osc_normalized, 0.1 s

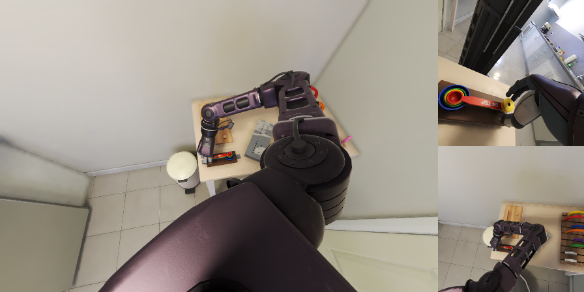R 324 -185 44, 0 1 -100, -59 81 0, 34, tips 12 16 104, 20 62 106, 5 62 105, -8 34 55, -18 33 49. Base. Head -40 62. Camera 99 -45 629, 36 -30 -88, -65 -76 0

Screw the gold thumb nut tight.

[0.000, 0.000, 0.000, 0.000, 0.000, 0.000, 0.38, 0.000, 0.012, 0.000, 0.000, -0.019, 0.000, 0.000, -0.015, 0.000, 0.000, 0.000, 0.000, -0.001, -0.006, 0.007, 0.000, 0.000, 0.000, 0.000, 0.000]
